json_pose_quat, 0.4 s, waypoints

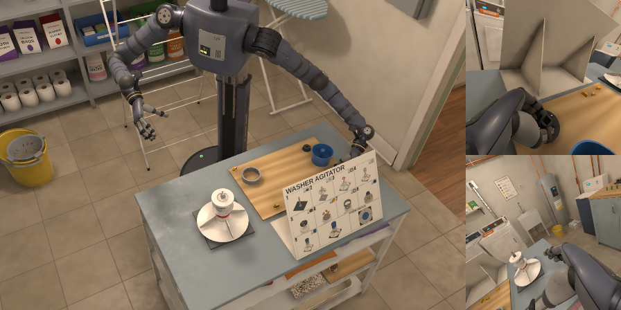R 503 -34 290, -12 88 -47, 99 13 0, 96, tips 15 -12 123, 21 106 124, 4 106 125, -13 107 122, -28 104 102. L 204 641 32, 47 -60 -65, -78 -62 0, 12, tips 15 -27 124, 15 -65 126, 6 -43 74, -10 -40 66, -21 -39 59. Base. Camera 1506 731 1455, -62 -28 -73, -43 90 2
{"right": {"position": [0.503, -0.034, 0.290], "rotation": [0.387, -0.565, -0.644, -0.340], "gripper": 0.096, "thumb": [0.015, -0.012, 0.123], "index": [0.021, 0.106, 0.124], "middle": [0.004, 0.106, 0.125], "ring": [-0.013, 0.107, 0.122], "little": [-0.028, 0.104, 0.102]}, "left": {"position": [0.204, 0.641, 0.032], "rotation": [0.184, 0.818, -0.395, 0.376], "gripper": 0.012, "thumb": [0.015, -0.027, 0.124], "index": [0.015, -0.065, 0.126], "middle": [0.006, -0.043, 0.074], "ring": [-0.010, -0.040, 0.066], "little": [-0.021, -0.039, 0.059]}, "base": [0.000, 0.000, 0.000]}

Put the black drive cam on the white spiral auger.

{"left": {"position": [0.238, 0.615, 0.071], "rotation": [0.166, 0.836, -0.354, 0.384], "gripper": 0.000, "thumb": [0.016, -0.035, 0.122], "index": [0.016, -0.058, 0.123], "middle": [0.007, -0.044, 0.068], "ring": [-0.010, -0.040, 0.061], "little": [-0.020, -0.040, 0.055]}}
